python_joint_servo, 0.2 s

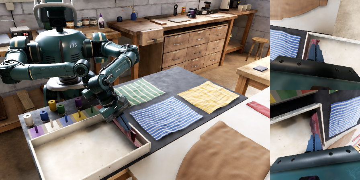R joints 94 -3 -86 74 -91 69 -119, 477 177 126, 16 41 -90, -32 88 34, 2. L joints 100 21 -102 63 73 -93 -124, 636 234 125, 25 43 -86, 32 -88 -35, 3. Torso joints 290. Base. Camera 1233 86 651, -83 25 -50, 28 96 2
right.servo_j([1.638, -0.046, -1.499, 1.295, -1.593, 1.205, -2.084])
right.gripper.move(0.002)
left.servo_j([1.753, 0.370, -1.777, 1.098, 1.268, -1.620, -2.160])
left.gripper.move(0.003)
torso.move(0.290)
base.move(0.000, 0.000, 0.000)

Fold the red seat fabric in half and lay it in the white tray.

right.servo_j([1.612, 0.001, -1.513, 1.329, -1.605, 1.187, -2.097])
right.gripper.move(0.001)
left.servo_j([1.729, 0.316, -1.787, 1.048, 1.266, -1.600, -2.148])
left.gripper.move(0.001)
